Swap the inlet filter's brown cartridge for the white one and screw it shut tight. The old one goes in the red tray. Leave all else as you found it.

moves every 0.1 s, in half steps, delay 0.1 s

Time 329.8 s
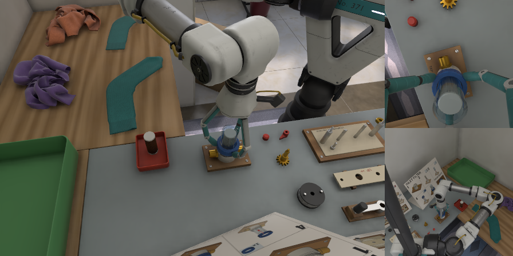C553 R523631340500600500434500425051t500469698i528516699m473517699e464555405

R500498500500642500500
R500496500498642501500
R501496502498642501500t500531491i460479484m538475484e500492507
R501498502498644501500
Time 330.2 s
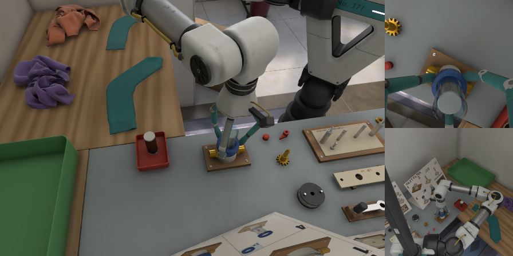C553 R523631340500600500400500498051t500469698i528516699m473516699e464554405

R501498502500644500500
R501498502500642500500e499490508
R501496502500642500500
R501496502500642500500
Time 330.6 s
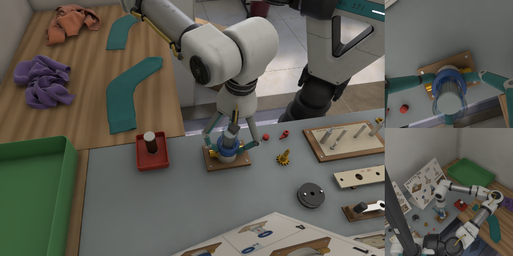C553 R523632339500600500431500572051t500469698i527516699m472516699e464552405

R501498502498642501500
R502498503498642501500e499494508
R502498503498644501500
R502496503500644500500e500488507
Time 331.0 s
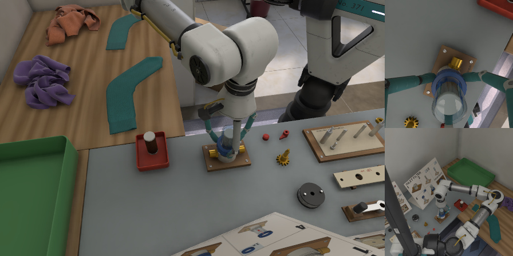C553 R523632339500600500506500600051t500469698i527516699m472516699e465551405

R502496503500642500500
R502498503500642500500
R504498502500642500500e501490504
R504496502500642500500
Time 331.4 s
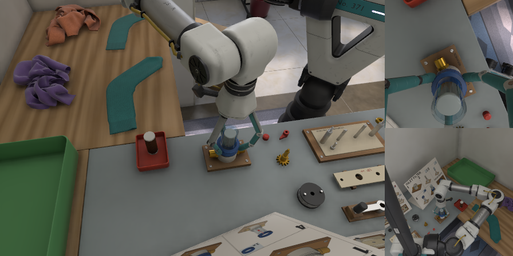C553 R523632339500600500578500562051t500469698i527517699m472516699e465549406

R503496500500640500500
R503498500501632502500t500523494i471483490m530482490
R503496500501594502500t500508499i490494498m510493498
R503496500501540502500t500499500i500501500m499500500
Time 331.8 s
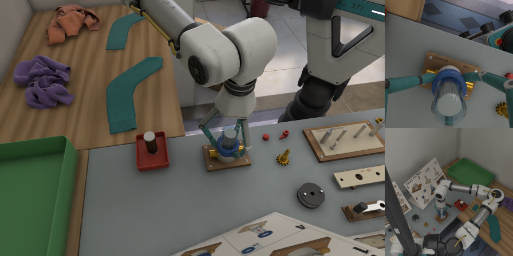C553 R523632340500600500599500488051t500469698i527517699m472516699e465548405

R503498500500470500500t500499500i501501500m499500500e499498506
R503498500500414500500t500499500i501501500m499500500
R503498500500380500500t500498500i501500500m499501500
R503498500500366500500t500498500i502500500m498502500
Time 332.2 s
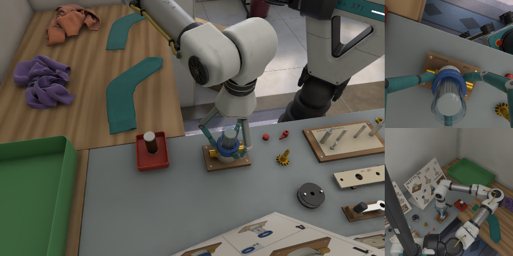C553 R523632340500600500600500506056t500466699i529519699m469517699e465547405

R503498500500362500500e496512508
R503498500500360500500t500499500i502501500
R503496500500360500500t500498500
R503498500500360500500i502500500e500510503
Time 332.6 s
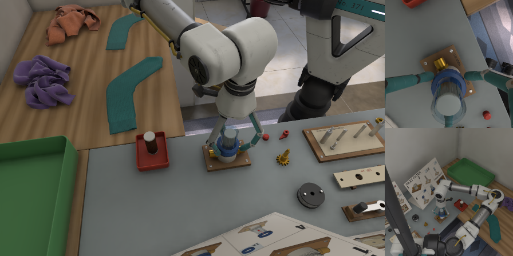C553 R523632340500600500564500576061t500464699i531519699m468518699e465549405

R503498500500360500500
R503498500500360500500t500499501
R504498502500360500500e497510507
R503498500500360500500
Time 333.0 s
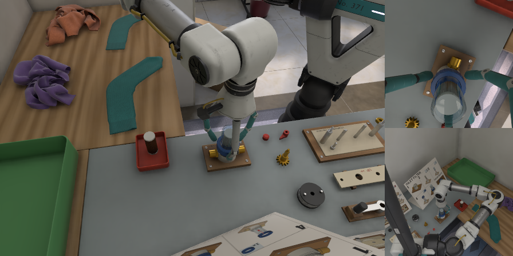C553 R523632340500600500488500599063t500462699i533519699m468518699e465551405

R503498500500360500500
R503498500500360500500e499506506
R503498500500360500500
R503498500500360500500
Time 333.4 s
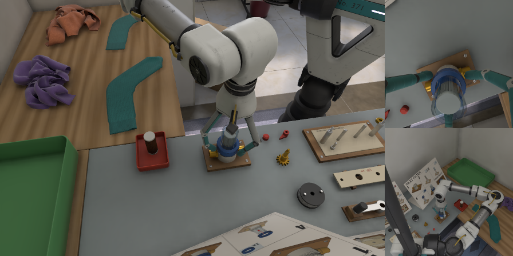C553 R523632340500600500419500559063t500462700i533519699m468518699e464552405

R503498500500360500500
R503498500500360500500e497510507
R503498500501360502500
R504498499501360502500
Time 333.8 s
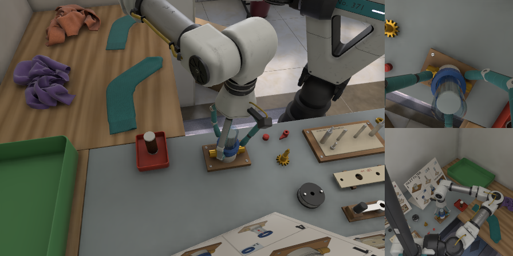C553 R523632340500600500402500481063t500462700i533519699m468518699e464554405

R504498499500360500500e497508507
R503498500502360499500
R503496500502360499500
R503498500501366502500t500503500i498499500m502499500
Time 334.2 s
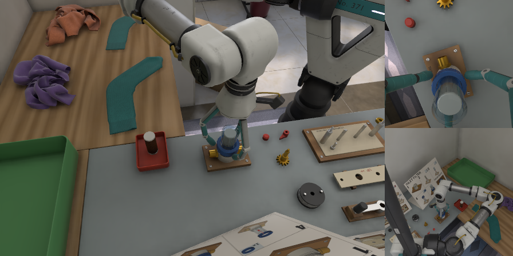C553 R523632340500600500447500415063t500462700i533519699m468518699e464555405

R503498500500404500500t500505500i496498500m504498500e499504506
R503498500500444500500t500505500m504498500
Rt500505500i496498500m504498500
Rt500506499i493495499m507496499
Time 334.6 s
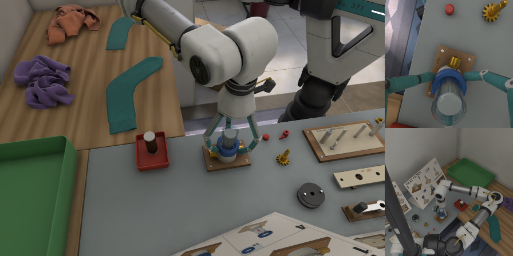C553 R523632340500600500497500400056t500466700i530518699m470517699e464556405

Rt500520495i476485493m525487493
Rt500532489i461476484m539478484
Rt500532489i461476484m540478484
Rt500529491i464477486m536480486
R503496500500524500500t500527492i467478487m534481487
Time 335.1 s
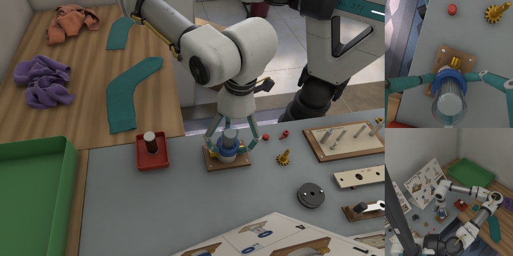C553 R523632340500600500499500400051t500469699i528518699m473516699e464556405

R503498500500568500500t500526492
R503498500500610500500i467479488m533481488
R504498499501632502500m532481488e500492503
R503498500501638502500t500527492i465478486m533480487
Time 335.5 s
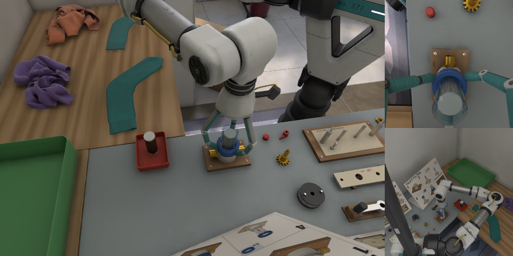C553 R523632340500600500459500409051t500469699i528517699m473516699e464556405

R503498500500640500500
R502498499498642501500
R502498499498642501500e501492504
R502498499498642501500t500528492i464478486m534480487
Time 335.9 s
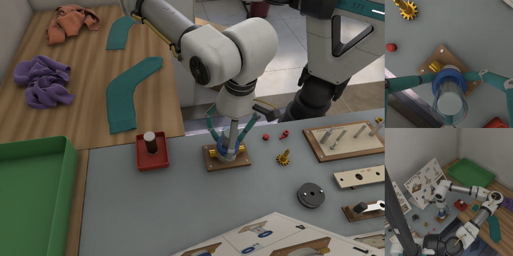C553 R523632340500600500405500468051t500469699i529516699m473516699e464555405

R502498499500642500500t500530491i463478485m535480486
R502498499500642500500i462477485m537480486e499494506
R500498500500642500500
R501496502498640501500i463477485
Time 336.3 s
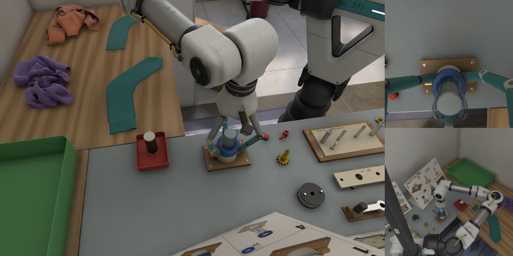C553 R523632340500600500412500548051t500469699i528517699m473516699e464553405

R501498502498640501500m536479486e500492507
R501498502498642501500
R501498502500642500500
R501498502500642500500e499492508
